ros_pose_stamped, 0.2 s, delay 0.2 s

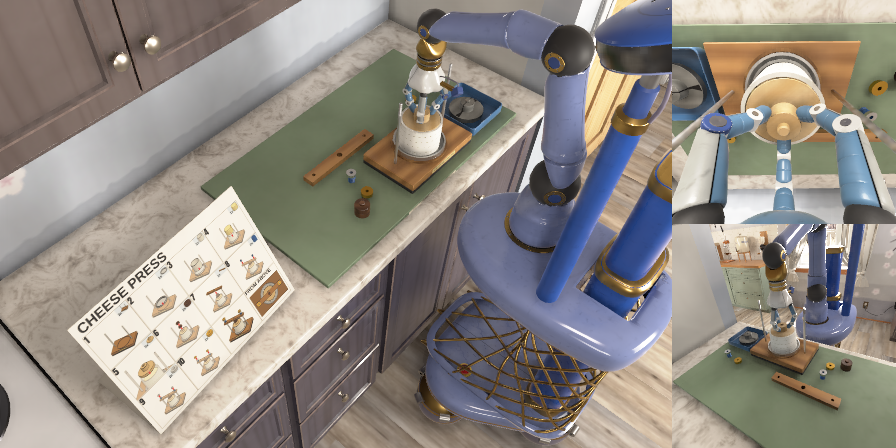R 436 5 160, 0 1 -100, 51 86 0, 34, tips 0 -25 146, 21 12 146, -22 13 146. Base. Camera -229 1039 1231, 43 -45 -78, -74 -68 -1
pose: {position: {x: 0.4357, y: 0.0053, z: 0.1603}, orientation: {x: -0.262, y: -0.965, z: -0.002, w: 0.003}}
gripper: {position: 0.0336}
thumb: {thumb_x: 0.0000, thumb_y: -0.0248, thumb_z: 0.1459}
index: {index_x: 0.0208, index_y: 0.0124, index_z: 0.1459}
middle: {middle_x: -0.0221, middle_y: 0.0126, middle_z: 0.1462}
base: {forward: 0.0000, left: 0.0000, turn_left: 0.000}

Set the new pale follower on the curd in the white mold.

pose: {position: {x: 0.4359, y: 0.0054, z: 0.1577}, orientation: {x: -0.262, y: -0.965, z: -0.002, w: 0.003}}
gripper: {position: 0.0377}
thumb: {thumb_x: 0.0000, thumb_y: -0.0271, thumb_z: 0.1460}
index: {index_x: 0.0228, index_y: 0.0136, index_z: 0.1462}
middle: {middle_x: -0.0240, middle_y: 0.0141, middle_z: 0.1465}
base: {forward: 0.0000, left: 0.0001, turn_left: 0.000}
